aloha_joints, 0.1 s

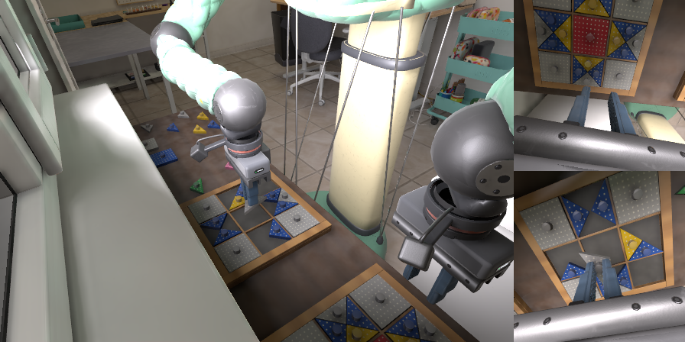R joints 49 -1 -90 94 49 -93 93, 475 310 80, -1 -1 -100, 2 -100 1, 12. L joints -15 108 -42 123 68 -33 41, 362 630 131, 0 0 -100, 0 -100 0, 28. Torso joints 853. Base. Camera 636 751 502, -30 -74 -60, -90 42 -7
[-0.269, 1.883, -0.733, 2.150, 1.190, -0.568, 0.710, 0.26, 0.857, -0.019, -1.574, 1.644, 0.861, -1.632, 1.621, 0.10, 0.853, 0.000, 0.000, 0.000]

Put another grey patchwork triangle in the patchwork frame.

[-0.268, 1.883, -0.733, 2.152, 1.189, -0.568, 0.712, 0.26, 0.818, -0.118, -1.560, 1.525, 0.816, -1.622, 1.756, 0.00, 0.853, 0.000, 0.000, 0.000]
